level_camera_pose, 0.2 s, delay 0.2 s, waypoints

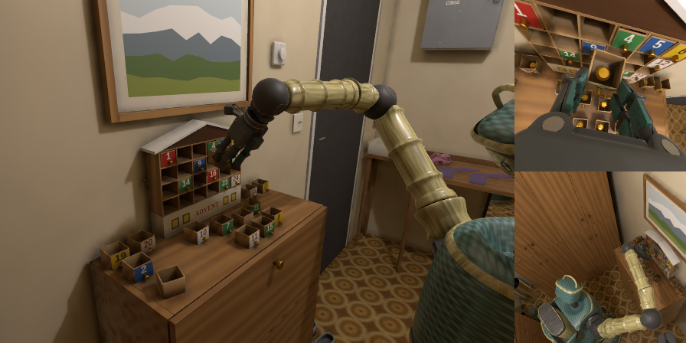R -72 244 842, -46 78 43, 69 0 73, 49. Camera 468, 1 32 95, 100 -3 0
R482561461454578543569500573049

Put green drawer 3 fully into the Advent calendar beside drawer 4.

R474558458453577543569501573037
